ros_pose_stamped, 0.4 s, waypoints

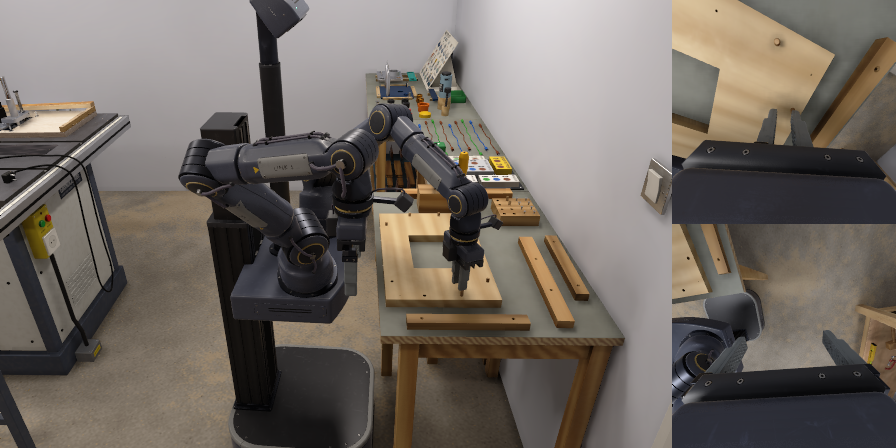R 205 -484 272, 0 0 -100, 0 -100 0, 110. L 445 -208 56, 1 -1 -100, 39 -92 1, 20. Base. Camera 260 -1264 810, -9 86 -49, 100 10 -2
right_pose: {position: {x: 0.2047, y: -0.4839, z: 0.2721}, orientation: {x: 1.000, y: 0.000, z: 0.000, w: 0.000}}
right_gripper: {position: 0.1100}
left_pose: {position: {x: 0.4449, y: -0.2081, z: 0.0562}, orientation: {x: 0.980, y: 0.198, z: 0.006, w: 0.004}}
left_gripper: {position: 0.0198}
base: {forward: 0.0000, left: 0.0000, turn_left: 0.000}

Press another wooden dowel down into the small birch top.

right_pose: {position: {x: 0.2051, y: -0.4842, z: 0.2718}, orientation: {x: 1.000, y: 0.000, z: 0.000, w: 0.000}}
left_pose: {position: {x: 0.4445, y: -0.2076, z: 0.0265}, orientation: {x: 0.980, y: 0.200, z: 0.002, w: 0.001}}
left_gripper: {position: 0.0203}
base: {forward: -0.0003, left: 0.0000, turn_left: 0.000}
